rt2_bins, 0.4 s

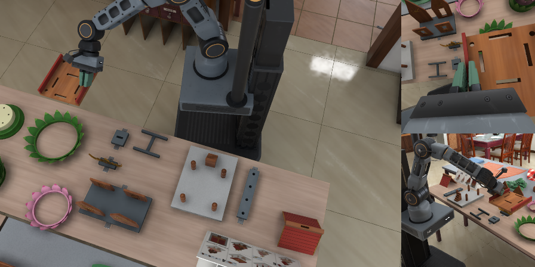R 506 258 1006, 16 68 -71, 97 -23 0, 7. Base. Camera 25 951 2065, 4 -44 -90, -100 -9 0

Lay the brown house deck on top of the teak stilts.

0 128 128 128 128 128 128 255 150 131 179
